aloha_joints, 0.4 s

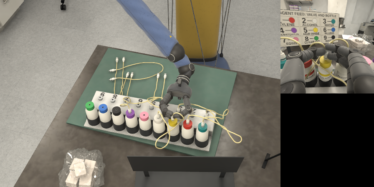R joints 94 20 -126 83 -13 -70 -131, 1122 -117 183, 97 -22 -12, -22 -97 -3, 0, tips 0 -15 159, 15 3 161, -15 11 160. Torso joints 786. Base. Camera 2120 -38 1548, -63 -13 -77, -10 99 -8
[1.641, 0.347, -2.203, 1.442, -0.221, -1.226, -2.291, 0.00, 0.000, -0.015, 0.159, 0.015, 0.003, 0.161, -0.015, 0.011, 0.160, 0.786, 0.000, 0.000, 0.000]

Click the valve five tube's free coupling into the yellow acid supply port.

[1.617, 0.345, -2.183, 1.421, -0.243, -1.199, -2.292, 0.00, 0.000, -0.001, 0.150, 0.015, -0.009, 0.153, -0.015, -0.002, 0.154, 0.786, 0.000, 0.000, 0.000]
